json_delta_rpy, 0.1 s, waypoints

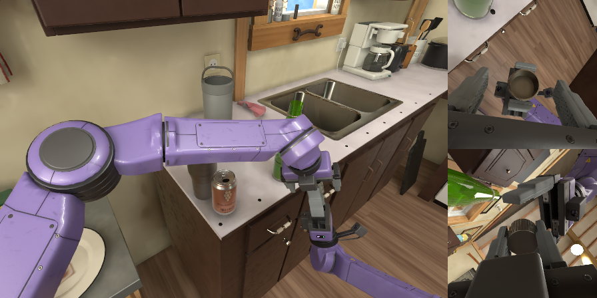R 560 -146 1015, 34 31 89, -93 26 26, 38. L 560 -142 1022, 37 -39 -84, -14 -92 37, 91. Camera 136 14 1424, 79 13 -60, 16 -99 0

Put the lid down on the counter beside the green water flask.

{"right": {"position": {"x": 0.0, "y": 0.2, "z": 0.0}, "grip": 0.00}, "left": {"position": {"x": 1.5, "y": -1.0, "z": -3.1}, "rotation": {"roll": 0.0, "pitch": -0.8, "yaw": -0.3}, "grip": 0.22}}
